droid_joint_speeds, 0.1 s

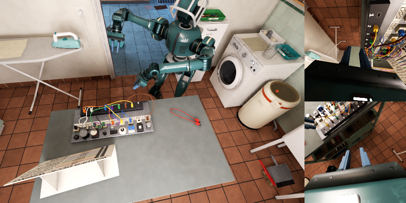R joints 118 71 -93 108 -83 77 16, 489 -308 287, 50 21 -84, 38 -92 -1, 28. L joints 111 15 -113 72 -59 46 169, 598 -33 193, 30 -50 -82, 86 51 1, 26. Torso joints 388. Base. Camera 1092 413 968, -49 -29 -82, -59 81 6

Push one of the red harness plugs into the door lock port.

[0.01, 0.02, 0.01, 0.02, 0.00, 0.01, 0.00, 0.75, 0.02, 0.01, -0.01, 0.03, -0.01, -0.01, 0.03, 0.76, 0.000, 0.000, 0.000, 0.00]
